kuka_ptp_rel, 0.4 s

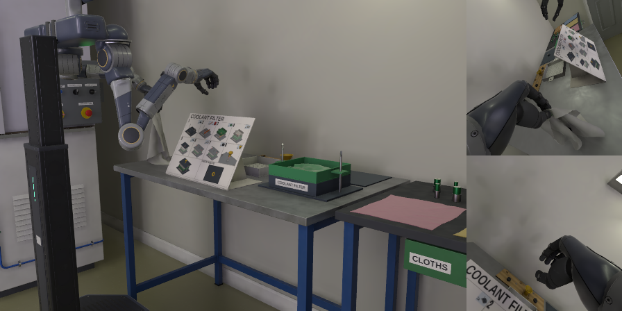R joints 83 21 -56 127 54 -59 -19, 485 -259 1236, 68 18 -71, 68 18 71, 21, tips 15 29 124, 21 65 126, 4 65 126, -13 65 121, -27 68 109. L joints 64 85 -95 102 109 -42 -35, 482 147 1131, 10 -18 -98, -48 85 -20, 0, tips 14 -39 124, 22 -51 126, 9 -54 127, -13 -47 122, -28 -49 109. Torso joints 736. Base. Camera -701 -1689 1270, 67 72 -17, 73 -68 -1

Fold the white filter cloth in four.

R: PTP_REL {A1 0.22, A2 -0.37, A3 -0.13, A4 -0.05, A5 0.08, A6 0.02, A7 -0.46}
R: GRIP(21.6)
L: PTP_REL {A1 -5.08, A2 0.05, A3 0.11, A4 -3.27, A5 -1.31, A6 0.98, A7 2.33}
SET_torso({t1 1.2})
SET_base({forward -16.9, left 17.9, turn_left -0.10})
